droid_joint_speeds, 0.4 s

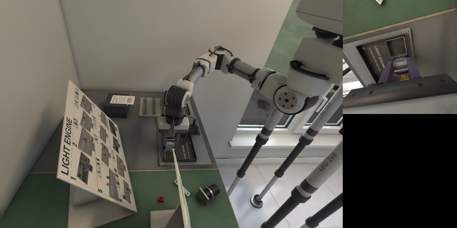R joints 64 93 -96 122 89 -84 -32, 649 -26 857, 1 -1 -100, 100 -1 1, 35. Torso joints 628. Base. Camera 751 476 1389, -14 -79 -60, -99 10 10

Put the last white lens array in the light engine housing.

[0.00, 0.00, 0.00, 0.01, 0.00, 0.00, 0.00, 0.44, 0.000, 0.000, 0.000, 0.000]
